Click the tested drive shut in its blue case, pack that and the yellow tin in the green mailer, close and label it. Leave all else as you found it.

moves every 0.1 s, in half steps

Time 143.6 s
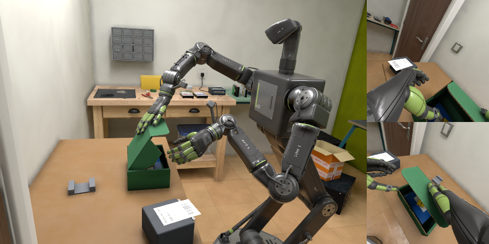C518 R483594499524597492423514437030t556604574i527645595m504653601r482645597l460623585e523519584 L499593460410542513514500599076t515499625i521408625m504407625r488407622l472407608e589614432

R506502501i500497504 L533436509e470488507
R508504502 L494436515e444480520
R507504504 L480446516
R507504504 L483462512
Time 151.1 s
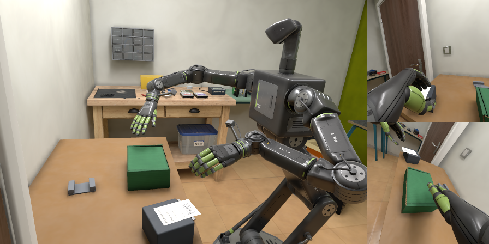C518 R467606524509599492469495405029t556604574i526643597m504653602r482645597l460623585e521550605 L516599431425566493543556571034t515478625i521429625m504428625r488427622l473425610e618585399

R486520515499490504500 L522504466466508488500
R494508507 L524506465466508486500
L524508465468508487500
R502496500500500502500 L524506465468508487500
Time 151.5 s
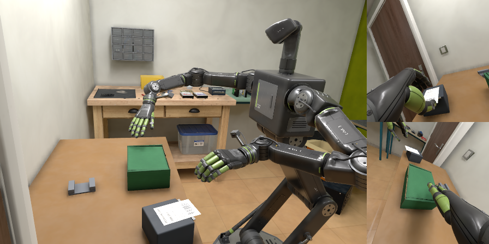C518 R465609526508599492473494404029t556604574i526643597m504653602r482645597l460623585e520553604 L521601423431570481553567552036t515479625i521428625m504428625r488427622l473425610e625573395

L524506466470508487500
L519506470476506488500
L512506476481504492500
L506506483485504493500
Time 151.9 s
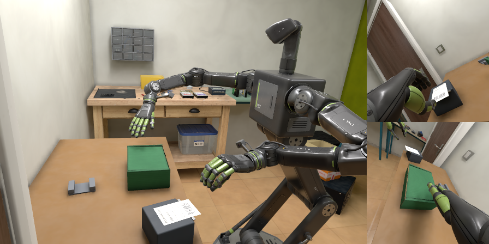C518 R465609526507599492474494404029t556604574i526643597m504653602r482645597l460623585e520553604 L525603416436571470561570537036t515479625i521428625m504428625r488427622l473425610e628564393

L503504488491502496500
hold
R503498503 L502498500498500500500
hold
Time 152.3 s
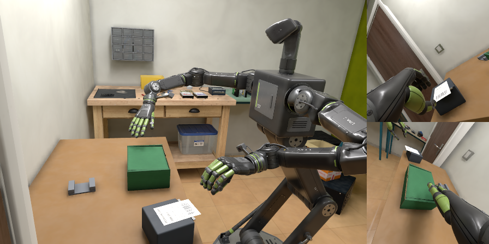C518 R465609526507599492474494404029t556604574i526643597m504653602r482645597l460623585e520553604 L525604414437571468563570533036t515479625i521428625m504428625r488427622l473425610e629562393

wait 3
L502496502
R499498504 L503496505
R499500506 L503496507
hold
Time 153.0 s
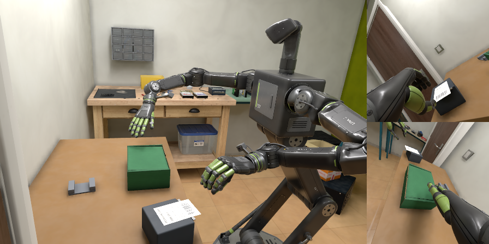C518 R465609527507599492474494404029t556604574i526643597m504653602r482645597l460623585e520553604 L526604414437571468563570533036t515479625i521428625m504428625r488427622l473425610e629563393

L502496502
hold
L500498500
L491512496
L477528491
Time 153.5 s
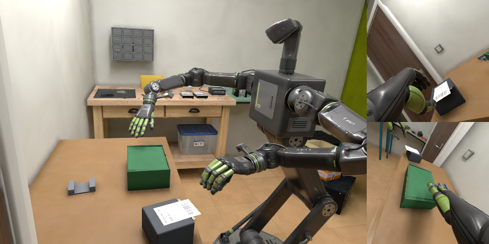C518 R465609527507599492474494404029t556604574i526643597m504653602r482645597l460623585e521553604 L525605414437571468563570533036t515479625i521428625m504428625r488427622l473425610e628564393

L466542488
L458546484
L460536485
L464522486
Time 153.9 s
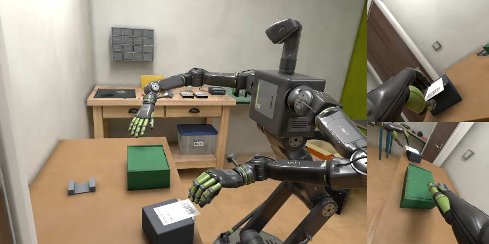C518 R465610527507599492474494404029t556604574i526643597m504653602r482645597l460623585e521553604 L516614410438571468563570533036t515479625i521428625m504428625r488427622l473425610e625575395

R503496503 L470508487500500502500
L474502486t500495500i500503500m500503500r500504500l500502500
L485500493t500494500i500505500m500505500r500505500l500504500
Lt500494500m500505500r500505500
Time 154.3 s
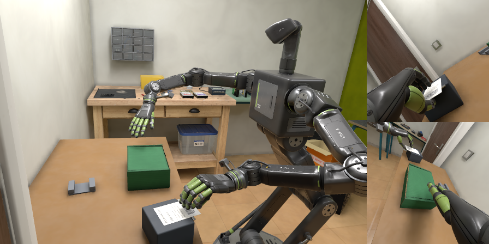C518 R465609527507599492474494404029t556604574i526643597m504653602r482645597l460623585e521553604 L510616407437571468563571533029t515475625i521430625m504430625r488430622l473427610e622579396

L505498503t500494500i500505500m500505500r500505500l500504500
Lt500495500i500505500m500505500r500505500l500505500
L505498503t500495500i500505500m500505500r500505500e497494497
L505498505t500495500i500505500m500505500r500505500l500505500
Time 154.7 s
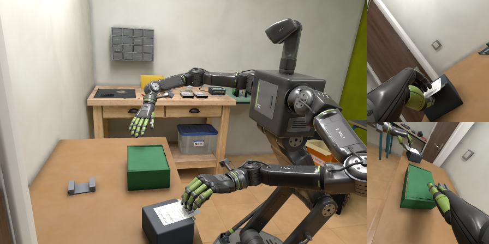C518 R465609527507599492474494404029t556604574i526643597m504653602r482645597l460623585e521553604 L511616407437571468563571533017t515469625i521437625m504437625r488437622l473432610e622579396

L505496505t500495500i500505500m500505500r500505500l500505500
L505496503t500494500i500505500m500505500r500505500l500506500
L506498501t500494500i500505500m500505500r500505500l500506500
L505498503t500494500i500505500m500505500r500505500l500506500
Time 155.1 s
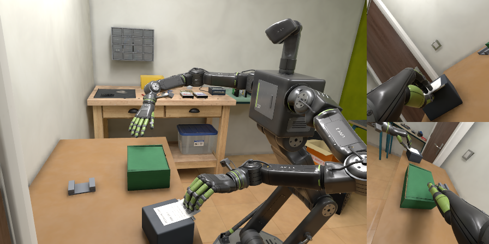C518 R465609527507599492474494404029t556604574i526643597m504653602r482645597l460623585e521553604 L512616408437571468563571533004t515462625i521443625m504443625r488443622l473439610e622578396

L505498505t500495500i500505500m500505500r500505500l500506500
L507498506t500496498i500502499m500501499r500505500l500506500
Lt501490496i499505498m500502498r500502499
Lt502485494i499507496m500504497r500503498
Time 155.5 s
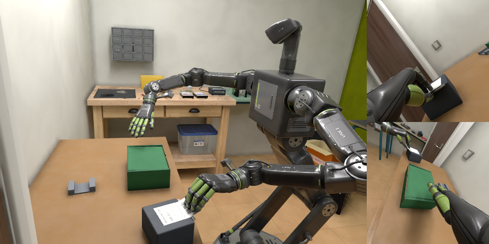C518 R465609527507599492474494404029t556604574i526643597m504653602r482645597l460623585e521553604 L512616408437570467562571532001t515459624i521444626m504443626r488446623l473446610e622578396

L505486503500500502500i499508497m501505498r500504498
L505470503497500505500i500509497m501506498r500504498
L502458502496500507500t501489496
L498452500496500509500m500504498
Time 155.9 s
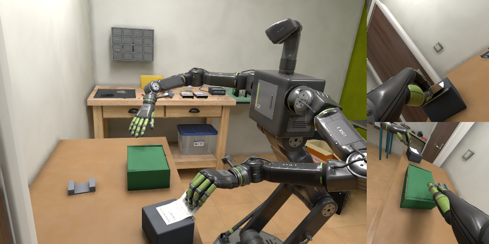C518 R465609527507599492474494404029t556604574i526643597m504653602r482645597l460623585e521553605 L512611408435568466560574531000t515456623i521445625m504445625r487449620l473447610e623576395

L493444496495500511500r500499500
L489434495493500513500
L489430495493500513500
L489430495493500515500
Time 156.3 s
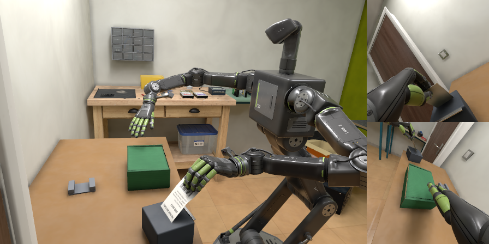C518 R465609527507599492474494404029t556604574i526643597m504653602r482645597l460623585e521553604 L510597407429560463553580528000t515456623i522445625m504445625r487448620l473447610e623573394

L491436496493500513500
L492448498493500511500
L496468499
L500486502
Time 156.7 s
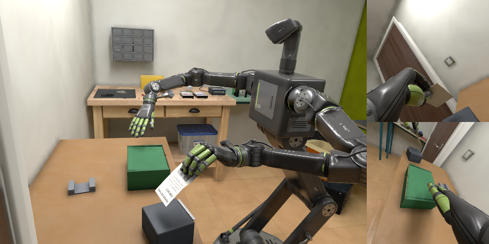C518 R465609527507599492474494404029t556604574i526643597m504653602r482645597l460623585e521553604 L508587406425553461547585524000t515456623i522445625m504445625r487448620l473447610e623572394

L502494502500500502500
Lt500491497i499508497
hold
hold
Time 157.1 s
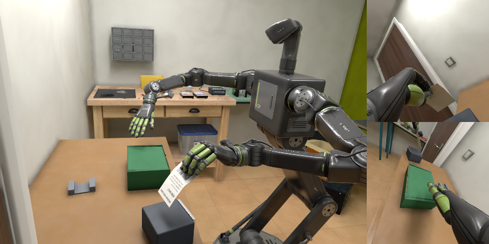C518 R465609527507599492474494404029t556604574i526643597m504653602r482645597l460623585e521553604 L507586406424553461547585524000t515456624i521445625m504445625r487448620l473447610e623572394

L493492521
L482486545500502500500
L470484569498504498500e447550517
L462486586498504498500e430564527
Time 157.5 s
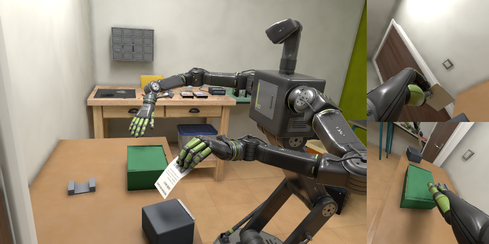C518 R465609527507599492474494404029t556604574i526643597m504653602r482645597l460623585e521553604 L504584414424553462548585524000t515456624i521445625m504445625r487448620l473447610e616578396

L457486599498506500500e418568537
L456490603498508500500e414564546
L457490601498508500500e415554550
L457490599500508500500e416544555
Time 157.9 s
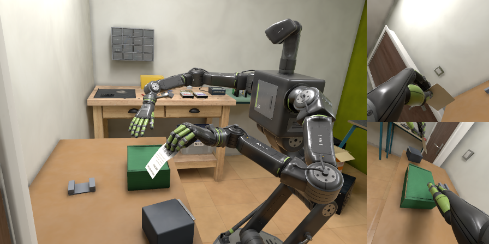C518 R465609527507599492474494404029t556604574i526643597m504653602r482645597l460623585e521553604 L494583435423553465549585520000t515456624i521445625m504445625r487448620l473447610e598592405

L457488599500510500500e419534558
L455490598500512500500e423526558
L455494598500514500500e429522562
L455502598500514500500e437518561
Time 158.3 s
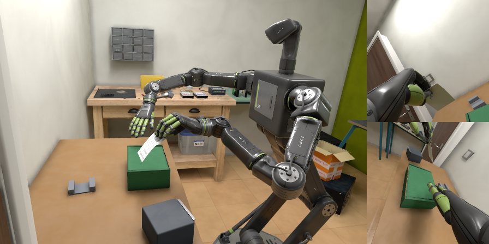C518 R465609527507599492474494404029t556604574i526643597m504653602r482645597l460623585e521553605 L483581457421553471551584516000t515456624i521445625m504445625r487448620l473447610e582599418

L458508595502514500500e443514561
L462512588502512500500e454512557
L466516576502510500500e464512551
L474518562502510502500e474510541
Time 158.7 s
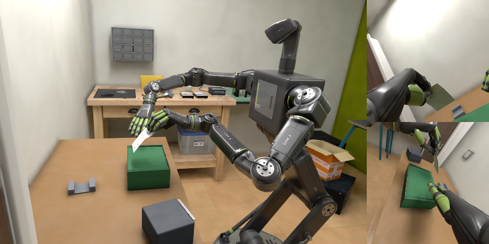C518 R465609527507599492474494404029t556604574i526643597m504653602r482645597l460623585e521553605 L474584476419554478552584512000t515456624i521445625m504445625r487448620l473447610e571601431

L482520545502508502500e485510531
L487518530502506500500e491506521
L495510513
R502498498
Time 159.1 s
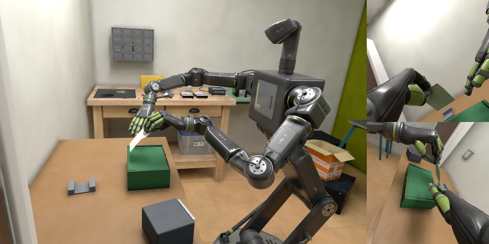C518 R465609527507599492474494404029t556604574i526643597m504653602r482645597l460623585e521553605 L470588484417553482552585511000t515456624i521445625m504445625r487448620l473447610e569603435

hold
L502498498
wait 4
L505498497t500492497i499509496
L505498495
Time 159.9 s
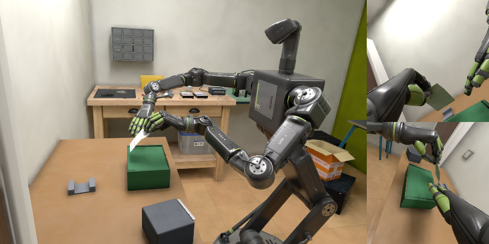C518 R465609527507599492474494404029t556604574i526643597m504653602r482645597l460623585e521553605 L470588483417553483552584511000t515456624i521445625m504445625r487448620l473447610e569603435

L503498497
hold
hold
hold
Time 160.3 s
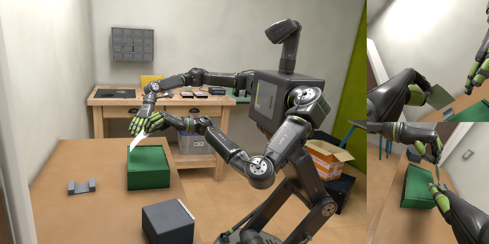C518 R465609527507599492474494404029t556604574i526643597m504653602r482645597l460623585e521553605 L470588483417554483552584511000t515456624i521446625m504445625r487448620l473447610e569603435

L506520499
L510540500
L518548502
R503498497 L526542504
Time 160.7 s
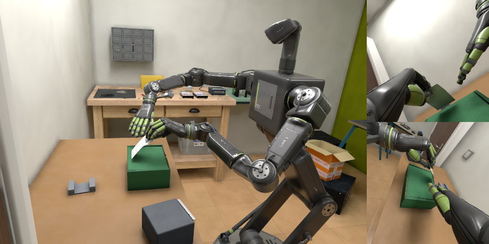C518 R465609527507599492474494404029t556604574i526643597m504653602r482645597l460623585e521553605 L473597483417554483552584511000t515456624i521446625m504445625r487448620l473447610e572606436

R509504479 L530540505e523516497
R513510460 L530538505e521514497
R517516442 L526538504e520516501
R517520432 L522538503e518516502
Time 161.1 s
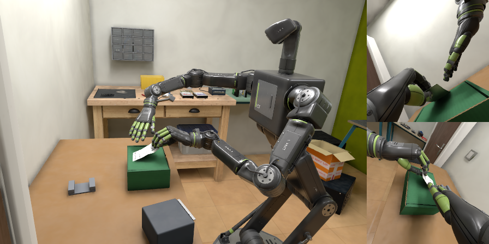C518 R467612518508599492474494404029t556604574i526643597m504653602r482645597l460623585e519554600 L478605485417554483552584511000t515456624i521446625m504445625r487448620l473447610e578610435

R518522438 L516534502e514512501
R515526452 L512526501e512508503
R508532473 L506514501e506504501
R505536489
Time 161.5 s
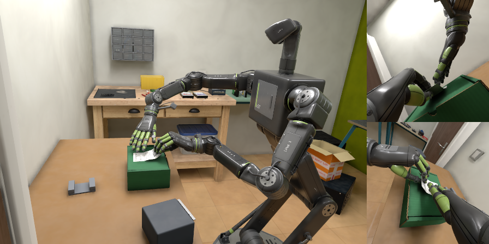C518 R469619509508599492474494404029t556604574i526643597m504653602r482645597l460623585e518557593 L480610485417554483552584511000t515456624i521446625m504445625r487448620l473447610e580612435

R504536499
R504530501 L502496500
R502518500
hold
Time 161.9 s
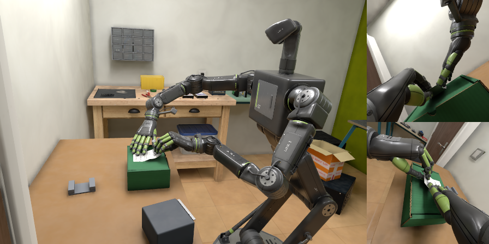C518 R469623509506599490474492404030t556604574i526644597m506656599r483647595l460623585e518561593 L480610485417554483552584511000t515456624i521446625m504445625r487448620l473447610e580612436

Ri500501499m498497504
R504508501m498496505r499497503
Ri501500500
Ri500499501r499497504
